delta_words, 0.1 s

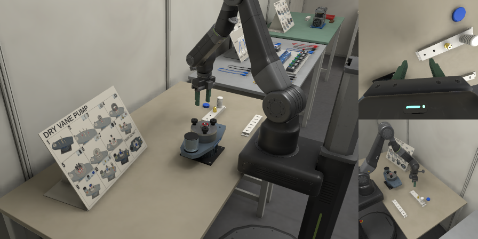R 123 683 1426, 0 100 -1, 76 1 65, 58. Base. Camera 799, 1 48 88, 100 -1 0

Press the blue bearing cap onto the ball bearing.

R right 11 down 21 away 57 cw 4 B500500500
